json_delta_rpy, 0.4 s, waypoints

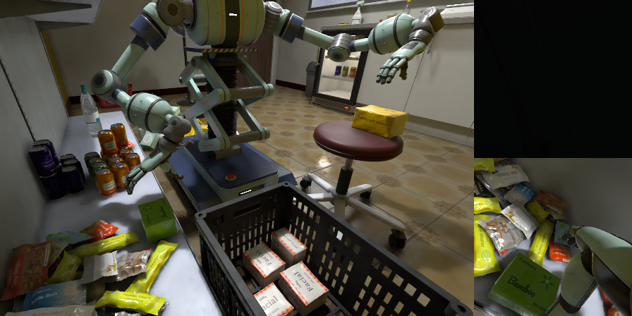R 331 -412 298, 0 0 -100, 1 -100 0, 96, tips 15 -37 106, 21 130 107, 4 130 108, -13 131 104. L 565 393 607, 0 -1 -100, -4 100 -1, 96, tips 15 36 106, 21 -130 107, 4 -131 108, -13 -131 104. Camera 1008 -505 731, -77 46 -45, 51 86 1

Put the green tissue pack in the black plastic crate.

{"right": {"position": {"x": -0.6, "y": 0.1, "z": -23.8}, "rotation": {"roll": 0.0, "pitch": 0.1, "yaw": 0.0}, "thumb": {"thumb_x": 0.2, "thumb_y": -0.1, "thumb_z": -0.1}, "index": {"index_x": -0.1, "index_y": 0.8, "index_z": 0.1}, "middle": {"middle_x": 0.0, "middle_y": 0.2, "middle_z": -0.1}, "ring": {"ring_x": 0.0, "ring_y": 0.2, "ring_z": -0.1}}, "left": {"position": {"x": 0.2, "y": 0.3, "z": -23.8}, "rotation": {"roll": 0.0, "pitch": 0.1, "yaw": 0.0}, "thumb": {"thumb_x": -0.2, "thumb_y": 0.1, "thumb_z": 0.8}, "middle": {"middle_x": 0.0, "middle_y": -0.2, "middle_z": -0.1}, "ring": {"ring_x": 0.1, "ring_y": 0.4, "ring_z": -0.1}}}
